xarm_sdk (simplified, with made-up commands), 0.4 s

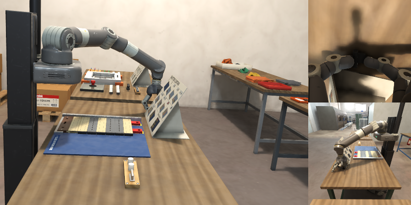R 627 394 6, -4 -9 -100, 99 10 -5, 19, tips 0 -23 158, 30 119 161, 0 19 160, -30 114 165. Base. Camera 146 -1555 541, 23 94 -23, 97 -22 9
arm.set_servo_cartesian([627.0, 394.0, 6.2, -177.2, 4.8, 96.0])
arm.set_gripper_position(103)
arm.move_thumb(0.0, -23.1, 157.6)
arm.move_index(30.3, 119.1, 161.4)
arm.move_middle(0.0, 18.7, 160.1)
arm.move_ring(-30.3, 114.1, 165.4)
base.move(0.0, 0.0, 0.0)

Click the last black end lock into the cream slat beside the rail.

arm.set_servo_cartesian([602.4, 394.6, 39.2, -176.8, 4.9, 105.1])
arm.set_gripper_position(22)
arm.move_thumb(0.0, -21.4, 156.9)
arm.move_index(30.3, 113.2, 165.5)
arm.move_middle(0.0, 16.3, 158.4)
arm.move_ring(-30.3, 113.3, 166.0)
base.move(0.2, 0.0, 0.0)
